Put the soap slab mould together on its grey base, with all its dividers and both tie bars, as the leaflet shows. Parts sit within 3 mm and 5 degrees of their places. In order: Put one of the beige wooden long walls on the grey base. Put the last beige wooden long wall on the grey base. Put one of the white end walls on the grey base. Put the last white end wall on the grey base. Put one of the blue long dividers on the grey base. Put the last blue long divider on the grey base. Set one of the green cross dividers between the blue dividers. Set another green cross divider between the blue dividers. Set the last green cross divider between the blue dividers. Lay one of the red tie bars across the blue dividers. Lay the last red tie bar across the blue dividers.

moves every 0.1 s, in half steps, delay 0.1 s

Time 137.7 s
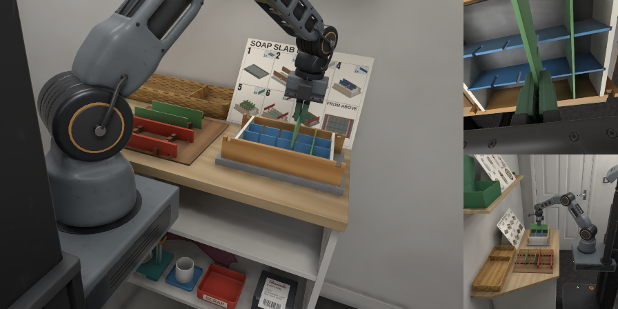C527 R552573446501600504595500469003e489490396

R500510500
R500510500
R501508498
R502504497
R502504497
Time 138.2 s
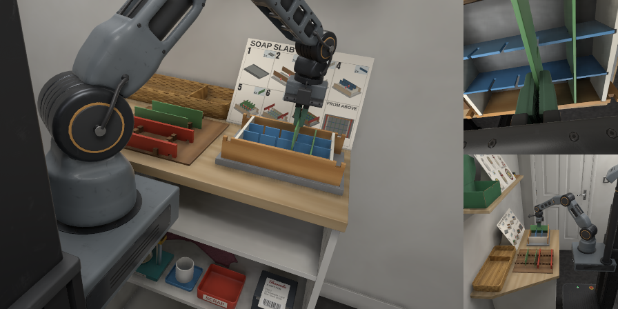C527 R552576446501600504595500470003e490491397

R502504497
R501506498499500502500
R500508500496500502500
R499512502
R499512502497500500500
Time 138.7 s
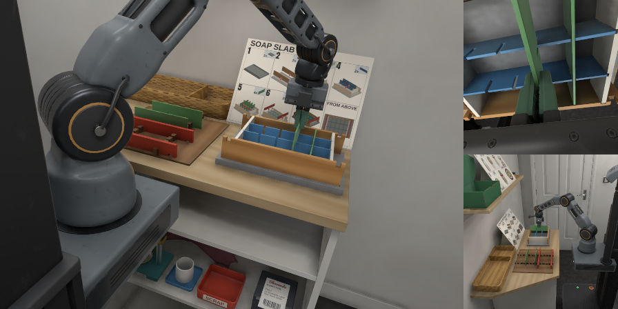C527 R552577446500600502595501469003e491492397

R499510502497500500500
R500510503
R499510502
R499510502
R498512503
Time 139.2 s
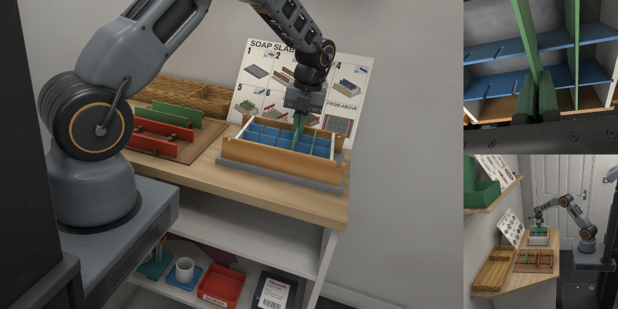C527 R552580446500600501595500469003e492493399

R498512503
R499510502
R500506500
R500504500
R501504498
